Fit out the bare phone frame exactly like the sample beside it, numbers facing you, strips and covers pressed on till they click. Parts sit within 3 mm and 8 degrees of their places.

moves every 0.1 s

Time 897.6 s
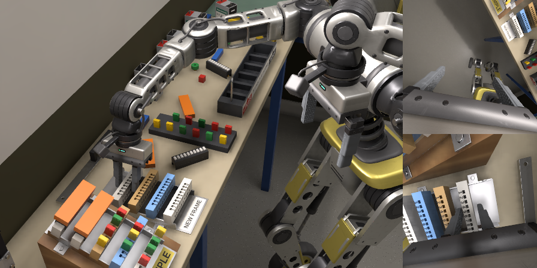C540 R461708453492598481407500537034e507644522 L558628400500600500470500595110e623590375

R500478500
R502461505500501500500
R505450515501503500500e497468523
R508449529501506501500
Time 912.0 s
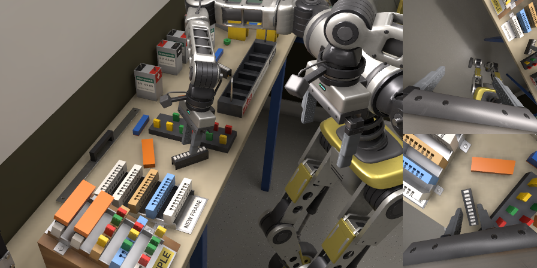C540 R499703483481598491456500590034e508642560 L558628400500600500470500595110e623590375

hold
hold
hold
R500507500500500500506
R501514500
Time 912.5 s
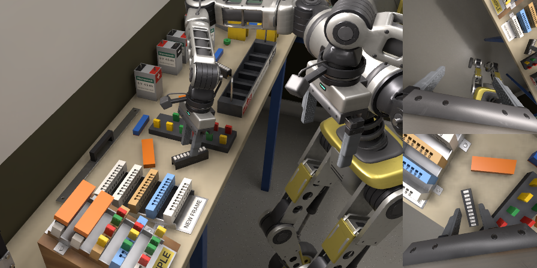C540 R499705483481598491456500590040e509642560 L558628400500600500470500595110e623590375

R501517500
R500517499
R500514500
R499510500
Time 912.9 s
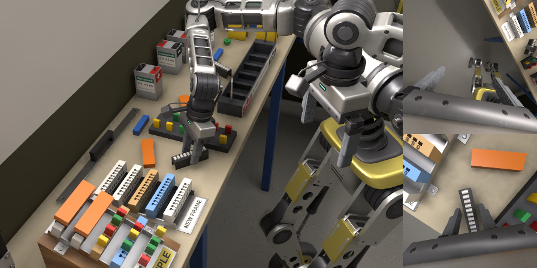C540 R499712483481598491456500590040e509646559 L558628400500600500470500595110e623590375

R500505500
hold
R500500500
hold
R500500500500500500460
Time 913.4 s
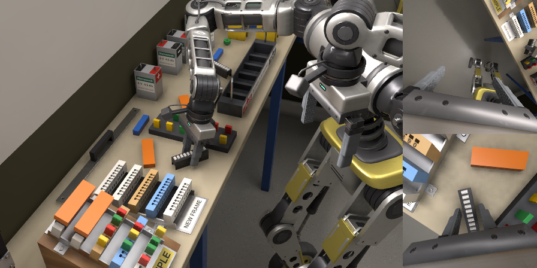C540 R499713483481598491456500590040e509646559 L558628400500600500470500595110e623590375

hold
hold
hold
R500498500
R499488500
